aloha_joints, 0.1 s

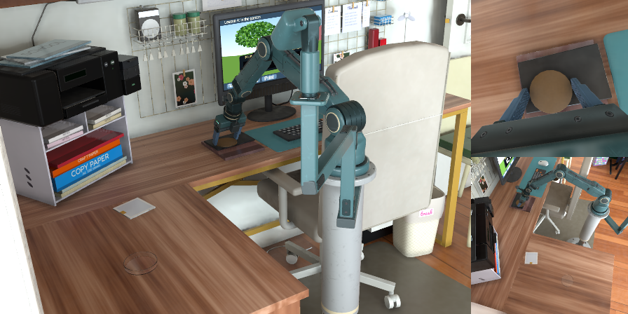R joints 43 64 74 0 15 0, 490 -460 36, 33 -31 -89, -68 -73 0, 83. Camera -127 1461 851, 26 -88 -41, -96 -27 -5
[0.755, 1.117, 1.294, -0.001, 0.263, -0.001, 0.75]

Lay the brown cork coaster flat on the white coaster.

[0.752, 1.086, 1.310, 0.001, 0.277, 0.002, 0.72]
